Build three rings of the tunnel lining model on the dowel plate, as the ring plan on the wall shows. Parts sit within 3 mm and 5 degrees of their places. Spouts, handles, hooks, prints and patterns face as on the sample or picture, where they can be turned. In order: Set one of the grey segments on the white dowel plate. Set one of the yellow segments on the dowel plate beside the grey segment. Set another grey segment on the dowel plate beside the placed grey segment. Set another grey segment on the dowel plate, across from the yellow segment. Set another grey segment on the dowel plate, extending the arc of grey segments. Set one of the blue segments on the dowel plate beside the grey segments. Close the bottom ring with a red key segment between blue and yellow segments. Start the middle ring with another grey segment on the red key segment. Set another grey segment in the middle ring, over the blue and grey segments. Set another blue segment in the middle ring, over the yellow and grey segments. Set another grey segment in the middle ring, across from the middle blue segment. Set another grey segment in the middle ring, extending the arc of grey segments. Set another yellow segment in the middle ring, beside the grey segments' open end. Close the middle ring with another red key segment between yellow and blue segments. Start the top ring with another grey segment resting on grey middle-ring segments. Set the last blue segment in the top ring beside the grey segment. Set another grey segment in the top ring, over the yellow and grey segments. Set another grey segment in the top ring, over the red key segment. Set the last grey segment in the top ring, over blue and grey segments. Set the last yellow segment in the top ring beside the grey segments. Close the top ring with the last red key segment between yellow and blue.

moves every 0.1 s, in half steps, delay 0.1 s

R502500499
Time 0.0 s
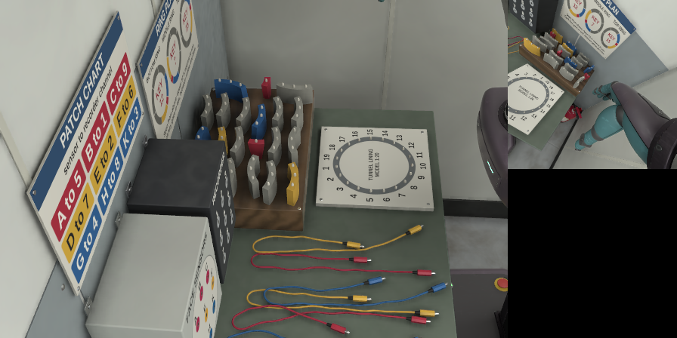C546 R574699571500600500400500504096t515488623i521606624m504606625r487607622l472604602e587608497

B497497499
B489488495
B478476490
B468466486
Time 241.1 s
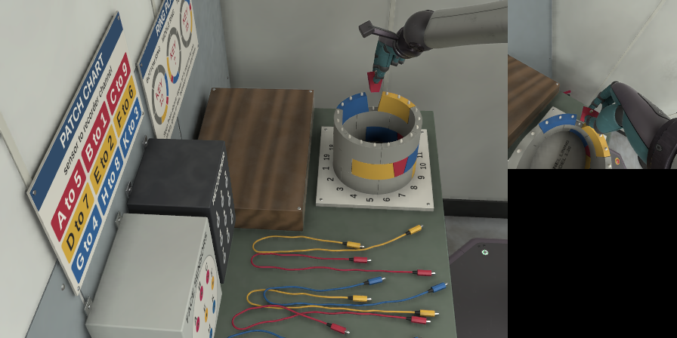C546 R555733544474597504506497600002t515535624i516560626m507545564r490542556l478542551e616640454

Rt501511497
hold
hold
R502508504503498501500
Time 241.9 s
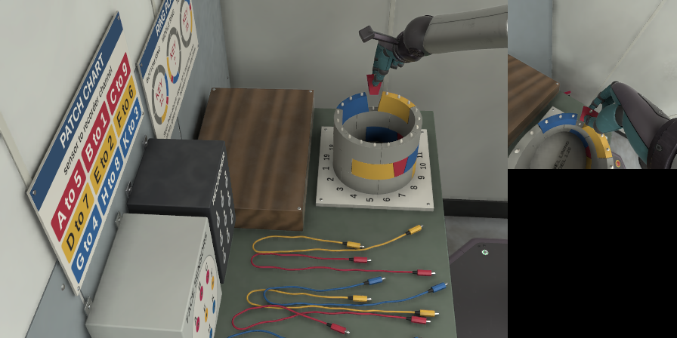C546 R555736544474596506505495600003t516535624i516560625m507545563r490542556l478542551e614642453

R503552501
R503540501
R503532501
R503526501t500512496
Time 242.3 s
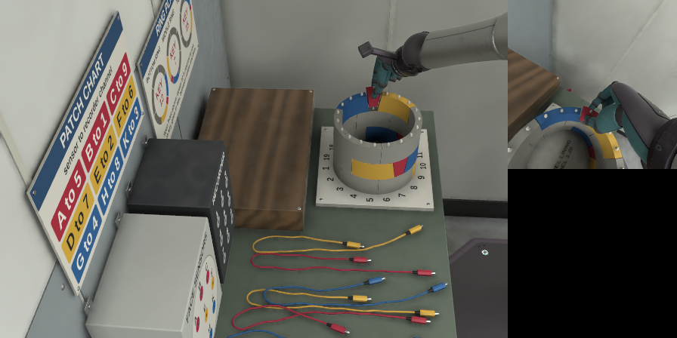C546 R555745544474596506505495600003t516535624i516560625m507545563r490542556l478542551e608645453

R503522501
R503514501
hold
R502508499
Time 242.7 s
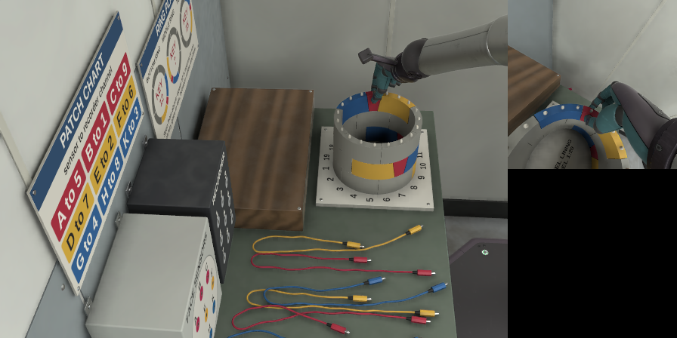C546 R555748544474596506504495600002t516535624i516560625m507545563r490542556l478542551e605647453

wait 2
R503504501t500505498i501493498
R503502501t500499500i500499500
Rt500498500i500502500
R502498499t500496500i500504500
R503488501t500489500i500510499m500500502r500499502l500499501
R501474502t499482500i499518499m500497504r500497503l501498505
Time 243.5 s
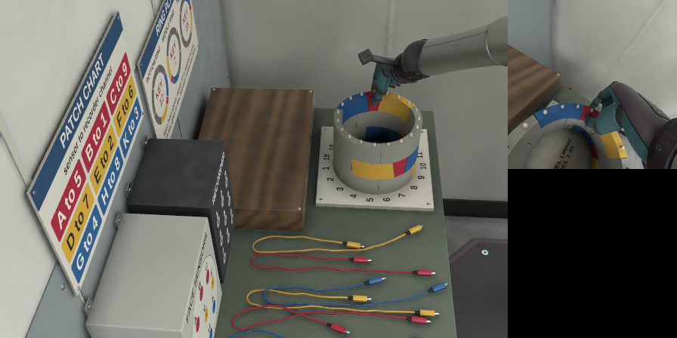C546 R555748544474596506504495600006t516533624i516563626m507545563r490542556l478542551e605647453

R501450502t499486500i499513500m500498508r500498506l500499503
R500428500t499492500i500506500m500499507r500499504l501498504
R499410489m500501506r500500503l501498503
R497400477m500501504r500500502
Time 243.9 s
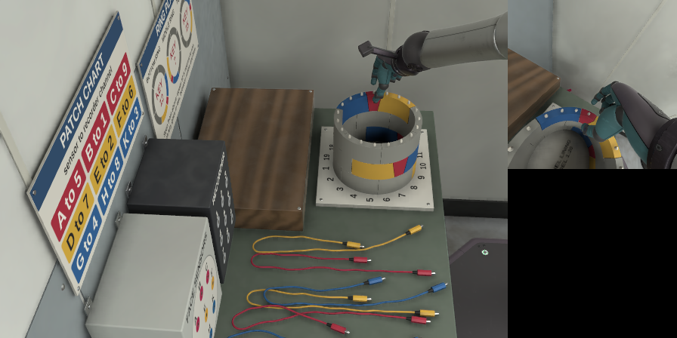C546 R555742544474596506504495600028t515517624i515578625m507542570r490540561l478540555e610644453

R492400462r500500502l500500502
R488404450r500500502
R487412444r500500502l500500502
R488422445r500500502
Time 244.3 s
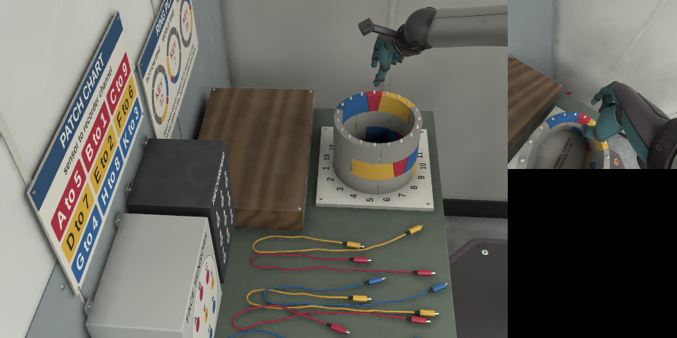C546 R554726539474596506504495600029t515516624i515578625m507543574r490540564l479539558e622641448

R492438457
R495456471e533494495
R497476486l500501500e519494502
Re509494504
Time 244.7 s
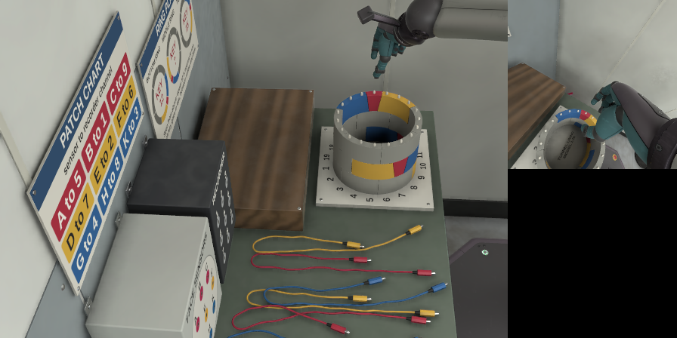C546 R552714531474596506504495600029t515516624i515578625m507543574r490540566l479538559e631641445

hold
hold
hold
hold
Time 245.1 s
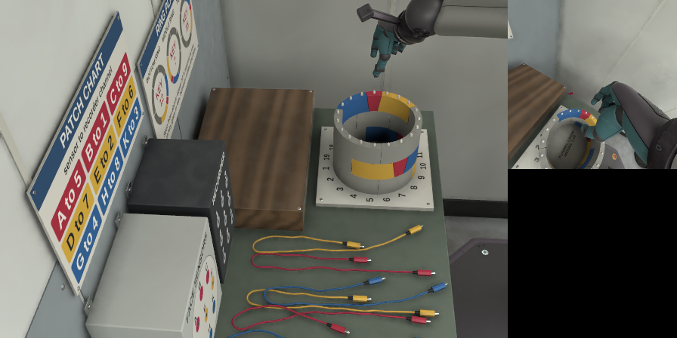C546 R552713530474596506504495600029t515516624i515578625m507543574r490540566l478539559e632641445

hold
hold
R501500502
hold
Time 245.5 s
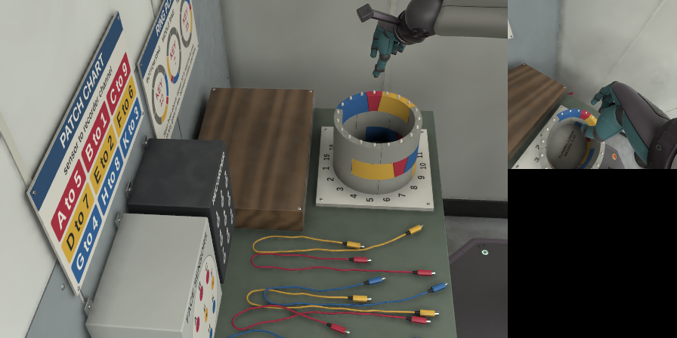C546 R552713530474596506504495600029t515516624i515578625m507543574r490540566l478539559e632640445

hold
hold
hold
hold
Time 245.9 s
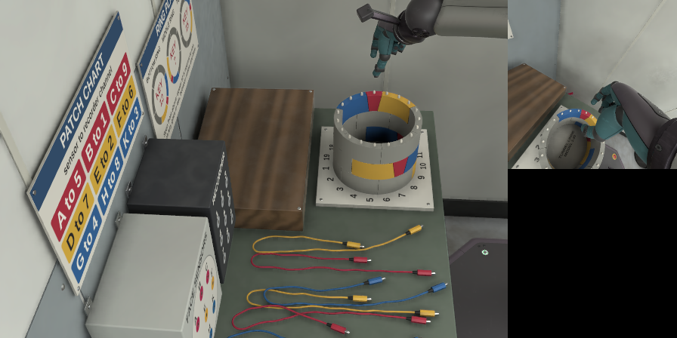C546 R552713530474596506504495600029t515516624i515578625m507543574r490540566l478539559e632640445

done
